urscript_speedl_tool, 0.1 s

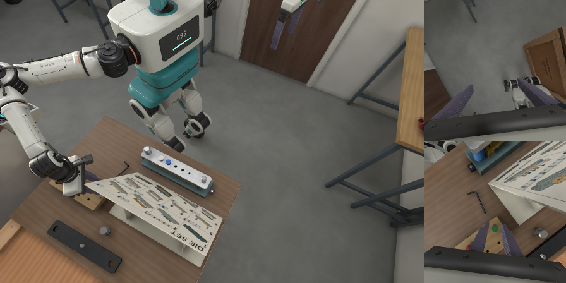R -418 837 244, 13 99 4, 30 0 -95, 36. L 314 565 805, 0 100 0, -64 0 -76, 128. Base. Camera 910, 3 88 48, 100 -4 0

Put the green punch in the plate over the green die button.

speedl(in_tool([0.000, -0.003, 0.008, 0.00, 0.00, 0.00]), a=5) # right
rq_move(184) # right
speedl(in_tool([0.000, 0.000, 0.000, 0.00, 0.00, 0.00]), a=5) # left
rq_move(0) # left
set_base([0.000, 0.000, 0.00])
